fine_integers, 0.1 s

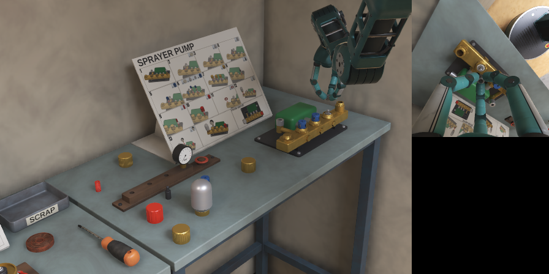R 464 -338 121, 0 0 -100, -30 95 0, 10, tips 0 -12 152, 12 7 152, -12 7 152. Base. Camera -405 896 707, 68 -59 -44, -67 -74 -3
46385,-33776,12058,-4813,31009,-30,987,0,-1206,15168,1199,692,15180,-1194,689,15227,0,0,0

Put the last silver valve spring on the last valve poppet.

46487,-33791,10647,-4811,31009,-30,0,0,-448,14789,166,131,14608,-158,126,14652,1,0,3
